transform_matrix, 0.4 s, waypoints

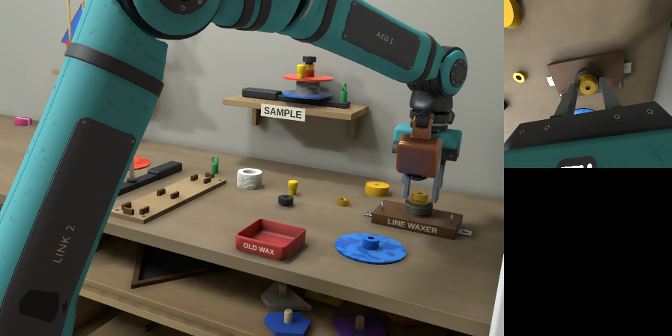R 844 -84 62, 0 0 -100, 35 -94 0, 41. Camera -42 -544 370, 67 69 -28, 72 -69 4
matrix: 0.935 0.354 0.004 0.844 0.354 -0.935 0.000 -0.084 0.004 0.001 -1.000 0.062; gripper: 0.041

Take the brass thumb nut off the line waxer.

matrix: 0.980 0.200 0.003 0.843 0.200 -0.980 0.001 -0.084 0.003 0.000 -1.000 0.063
